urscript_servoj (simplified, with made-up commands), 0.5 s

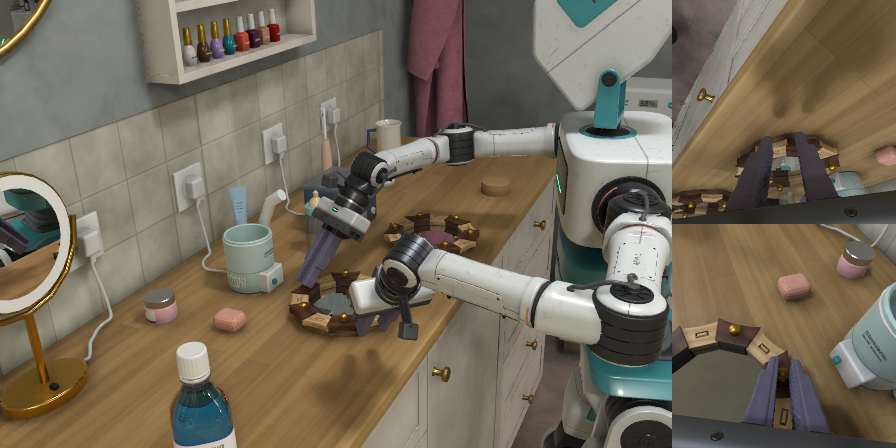R joints 85 9 -82 71 -110 56 19, 637 102 50, 45 46 -76, 71 -70 0, 15. L joints 93 82 -90 110 -66 60 -39, 468 287 64, 32 -54 -77, 86 50 0, 29. Torso joints 394. Base. Camera 276 1338 715, 21 -90 -39, -98 -21 -5
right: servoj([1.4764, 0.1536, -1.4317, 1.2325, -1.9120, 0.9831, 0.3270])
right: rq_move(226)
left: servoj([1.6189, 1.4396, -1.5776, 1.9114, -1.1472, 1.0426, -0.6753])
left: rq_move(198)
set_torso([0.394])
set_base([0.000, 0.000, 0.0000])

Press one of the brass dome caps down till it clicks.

right: servoj([1.5044, 0.1749, -1.4172, 1.2679, -1.8931, 1.0163, 0.3363])
right: rq_move(198)
left: servoj([1.7931, 1.1365, -1.6494, 1.7874, -1.2953, 1.2919, -0.5048])
left: rq_move(241)
set_base([0.000, 0.000, -0.0001])
